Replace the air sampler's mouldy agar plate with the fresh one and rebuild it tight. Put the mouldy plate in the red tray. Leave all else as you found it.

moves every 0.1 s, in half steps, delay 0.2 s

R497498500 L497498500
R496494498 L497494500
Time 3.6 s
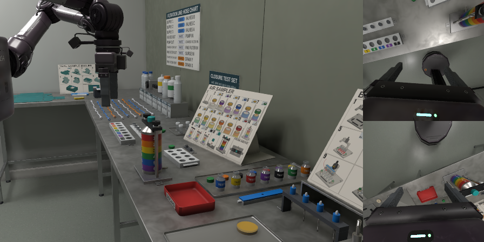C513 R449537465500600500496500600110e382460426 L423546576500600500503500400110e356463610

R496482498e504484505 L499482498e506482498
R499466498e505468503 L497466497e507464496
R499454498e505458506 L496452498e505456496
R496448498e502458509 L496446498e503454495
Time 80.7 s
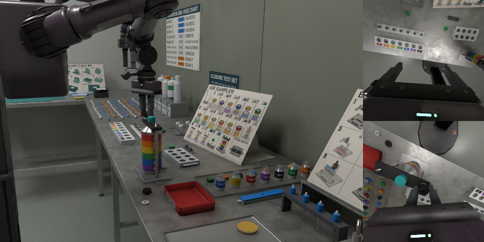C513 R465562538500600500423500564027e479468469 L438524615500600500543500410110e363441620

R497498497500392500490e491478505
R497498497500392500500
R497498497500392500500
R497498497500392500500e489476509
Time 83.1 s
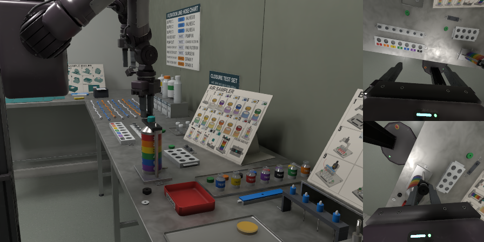C513 R465562538500600500547500588026e467447476 L438524615500600500543500410110e363441620

R497500497500400500500
R497500497500440500500
R499498498502480499500
hold
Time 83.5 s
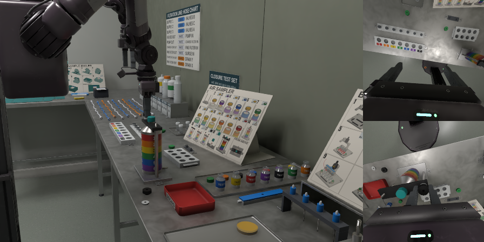C513 R465562537500600500468500595031e463443478 L438524616500600500543500410110e363441620

hold
R500500497
hold
hold
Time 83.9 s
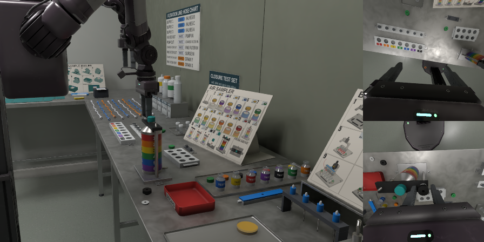C513 R465562538500600501460500592037e463443478 L438524615500600500543500410110e363441620

hold
R497498497500546500500
R497498497500594500500
R500500497500608500500
R500500497500606500500e519522492
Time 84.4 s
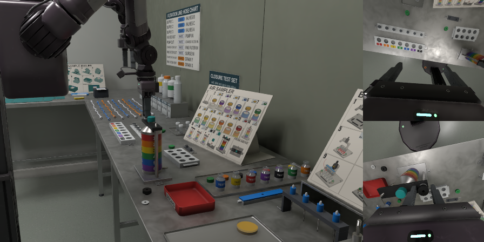C513 R465562538500600500484500599037e464444478 L438524616500600500543500410110e363441620

R499498498501606502500
R497498497500608500500
R499500496500608500500
R497500497502608499500e518524493
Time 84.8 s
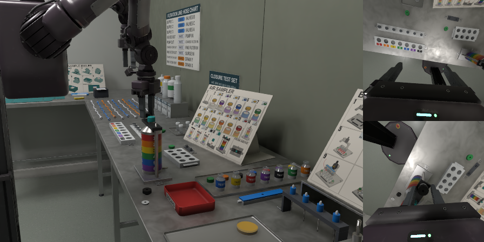C513 R465562538500600500562500578037e469449475 L438524616500600500543500410110e363441620

R499498498502608499500
R499498498500608500500
R497500497500606500500e513522494
R499500496500606500500
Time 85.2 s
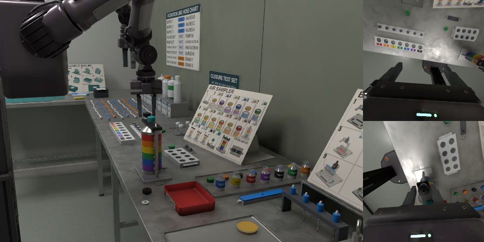C513 R465562538500600500600500506037e473454473 L438524615500600500543500410110e363441620

R499500496500608500500
R499498498502608499500e512522495
R499498498502608499500
R497500497500608500500
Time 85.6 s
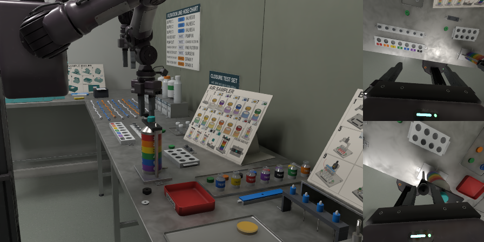C513 R465562538500600500572500430037e476460471 L438524615500600500543500410110e363441620

R497500497501608502500e509520498
R499498498500606500500
R499498498500606500500
R499500498500608500500e503508500
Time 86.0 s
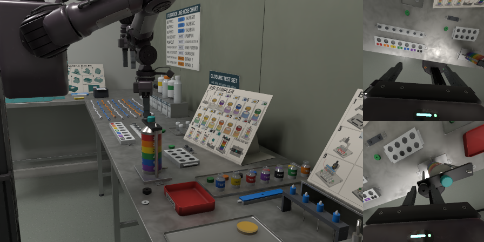C513 R465562538500600500496500400037e478465470 L438524615500600500543500410110e363441620

R499500496500608500500e498496501
R497498497502608499500
R497498497502608499500e498498501
R500500497500606500500e497492505
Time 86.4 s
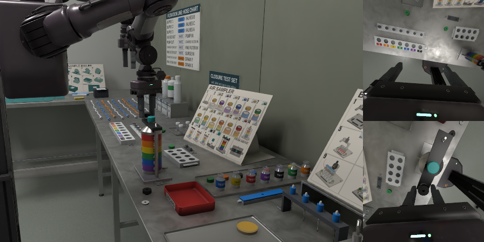C513 R465562538500600500424500436037e479466470 L438524615500600500543500410110e363441620

R499498498501606502500
R497500497501608502482e501502502
R500500497500608500500e498494504
R499498498500600500500
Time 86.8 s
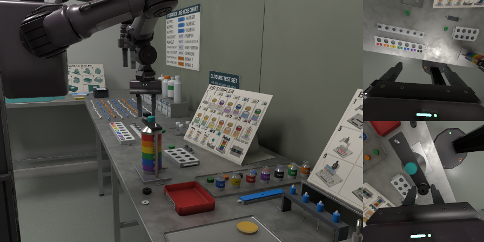C513 R465562538500600500401500513037e479468469 L438524616500600500543500410110e363441620

R497498497500560500500
R497496497500512500500
R497496497500458500500
R497496497500412500500e493480504
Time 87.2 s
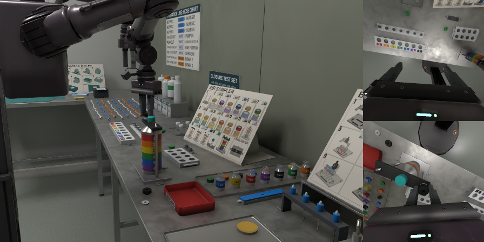C513 R465562538500600500424500565027e479468469 L438524616500600500543500410110e363441620

R497496497500394500490
R497496497500394500500e489478506
R497496497500392500500
R497496497500392500500e489476509
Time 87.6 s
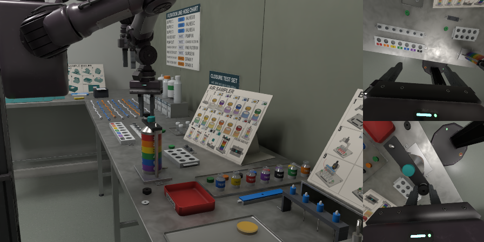C513 R465562538500600500400500506027e478465470 L438524615500600500543500410110e363441620

R497496497500392500500
R497496497500392500500
R497496497499392498500e486478511
R497496497499392498500
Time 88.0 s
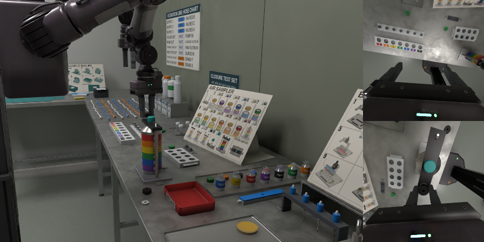C513 R465562538500600500429500430026e476460471 L438524615500600500543500410110e363441620

R497498497500392500500e485476513
R497498497500394500500
R497498497499392498500
R497498497499392498500e481476515
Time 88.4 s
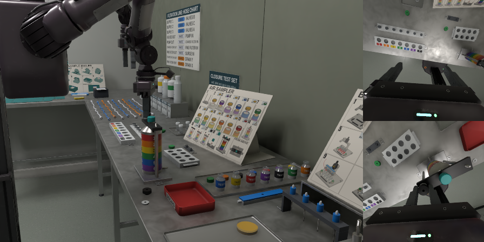C513 R465562538500600500504500400026e473455472 L438524615500600500543500410110e363441620

R497498497500392500500
R497498497499392498500
R497498497499392498500
R497498497500394500500e494494508
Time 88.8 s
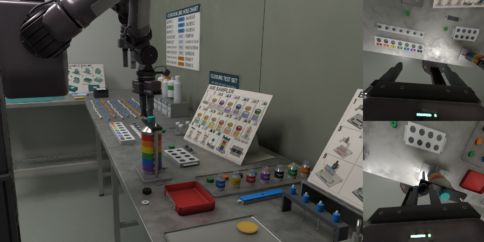C513 R465562538500600500577500436026e469449474 L438524615500600500543500410110e363441620

R497498497500394500500e503504503
R497498497499392498500e501502504
R499498498500392500500e501504502
R499498498500392500500e501502502
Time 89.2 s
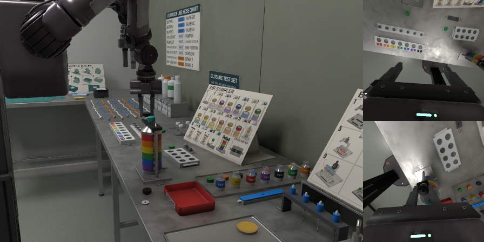C513 R465562538500600500599500514026e467447476 L438524616500600500543500410110e363441620

R499498498500392500500e501502502
R497498497500392500500e500500503
R497500497500394500500
R499500498500394500500
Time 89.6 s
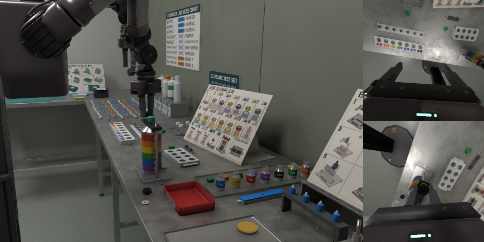C513 R465562538500600500556500583026e467447476 L438524615500600500543500410110e363441620

R499498498500392500500
R497498497500400500500
R497496497500438500500
R497494497
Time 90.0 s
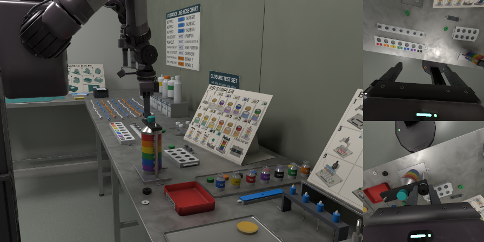C513 R465562538500600500477500597026e464444478 L438524616500600500543500410110e363441620

R497494497
R499496498500500500500
hold
hold
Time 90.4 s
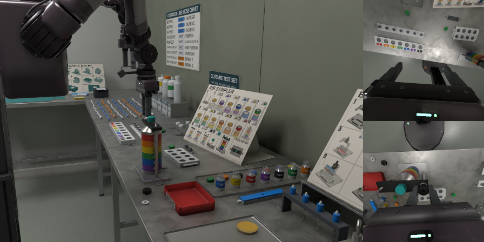C513 R465561538500600500460500592026e462442478 L438524615500600500543500410110e363441620

R496480498
R491466505500502500500
R480474516500514500500
R469494528500526500500
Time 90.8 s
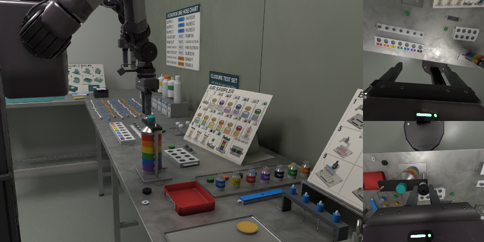C513 R465558538500600500460500592026e462441478 L438524616500600500543500410110e363441620

R464514538500532500500
R460530543500532500500
R459552541502532499500e508538563
R461572537503530500500e510550569
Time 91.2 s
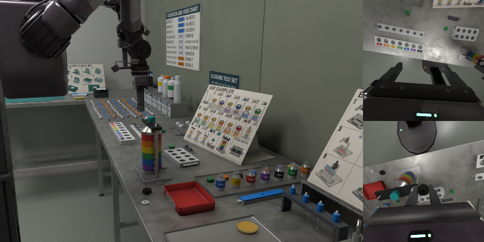C513 R458559545500600500479500598026e461442482 L438524615500600500543500410110e363441620

R462580536503528500500
R462584536502528499500
R462584536502530499500
R464584538503530500500e513598551
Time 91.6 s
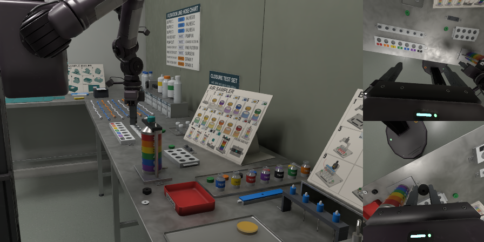C513 R449575555500600500503500600026e463453498 L438524616500600500543500410110e363441620

R465584536503528500500e520620538
R465580534500526500500e513620531
R470570527500524500500e500600526
R477558519502518499500e494584518
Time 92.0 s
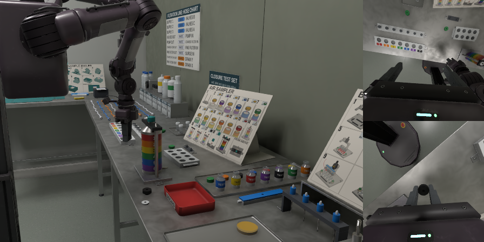C513 R441595564500600500525500597026e465474510 L438524616500600500543500410110e363441620

R486540511502512499500e498562510
R493526504e498542504
R496520501e497530503
R497520500e499528498
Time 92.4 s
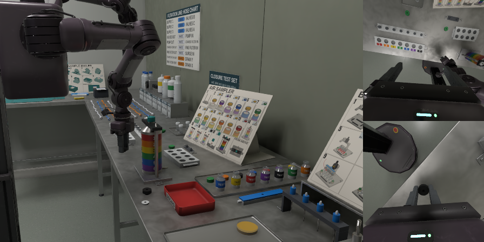C513 R437606568500600500537500593026e465493514 L438523616500600500543500409110e363441620

R499518498e499526498
R499516498e499524498
R499508498
hold
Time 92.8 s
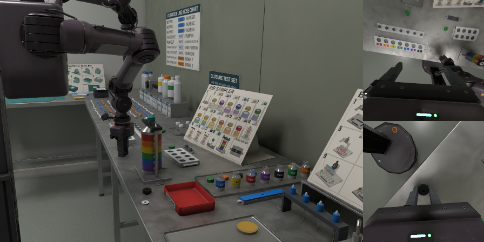C513 R437611568500600500537500593026e465500514 L438524616500600500543500410110e363441620

hold
hold
R500500497500500500518
hold
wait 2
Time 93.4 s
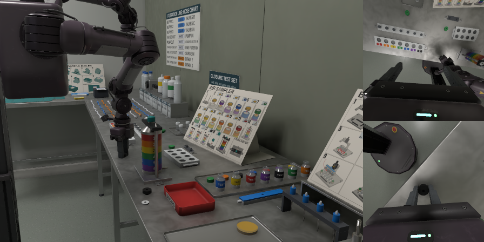C513 R437612568500600500537500593026e465501513 L438524616500600500543500410110e363441620

hold
hold
hold
hold
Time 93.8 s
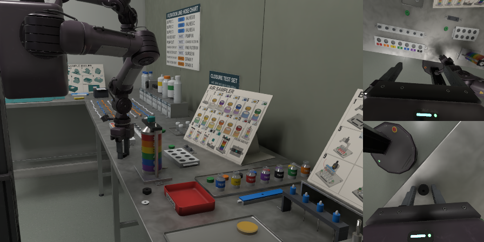C513 R437612568500600500537500593044e465501513 L438524616500600500543500410110e363441620

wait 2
R497480497e505502493
R499460496500502500497e513498484
R508442488500508500500e521482478
R516426479500514500500
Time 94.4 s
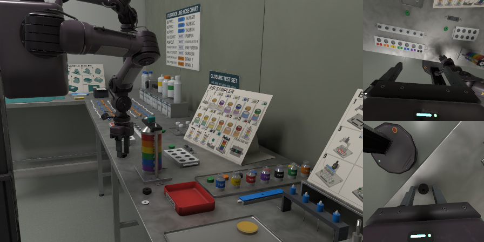C513 R437609569500600500537500593044e465501513 L438524616500600500543500410110e363441620

R526420468500522500500
R534422459500530500500
R537424454500532500500e528440449
R537424454498532501500e522432448
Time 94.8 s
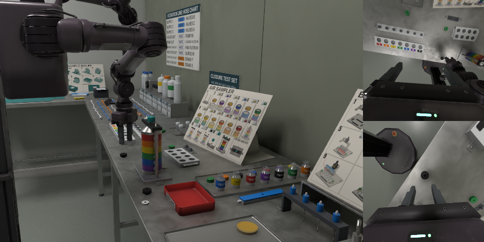C513 R441593564500600501549499587041e471494505 L438524616500600500543500410110e363441620

R537424457498534501500e515430449
R537426457500534500500e511436444
R535426458500532500500e504432445
R536428455498532501500e501442442
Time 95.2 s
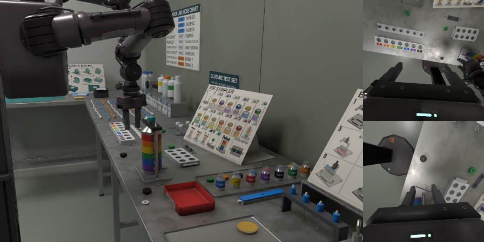C513 R450576554500600501570499571041e477480493 L438524615500600500543500410110e363441620

R537434454498532501500e499454442
R537442454500530500500e493454444
R534456459500528500500e493464451
R529470466500526500500
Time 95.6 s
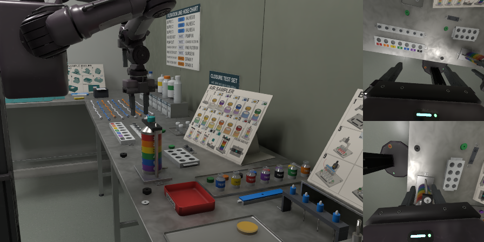C513 R458561545500600501586500552041e478467479 L438524615500600500543500410110e363441620

R522482474497520500500
R513488481498514501500e494486487
R505494491500508500500
R499496496
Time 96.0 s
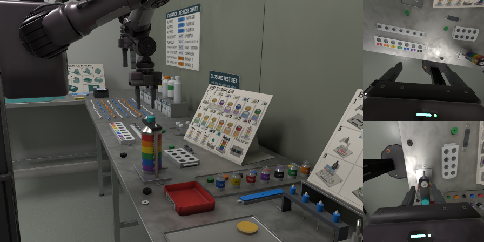C513 R464555538500600500593500536041e477462469 L438524615500600500543500410110e363441620

hold
hold
R500514497
R500528497
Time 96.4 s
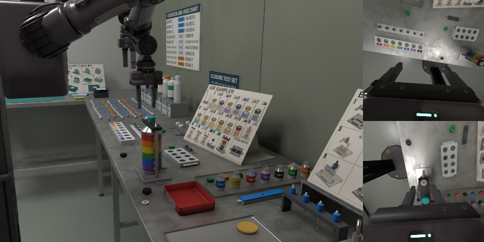C513 R465554537500600500594500534041e476460468 L438524615500600500543500410110e363441620

R500534497
R500534497
R497528497
R497520497
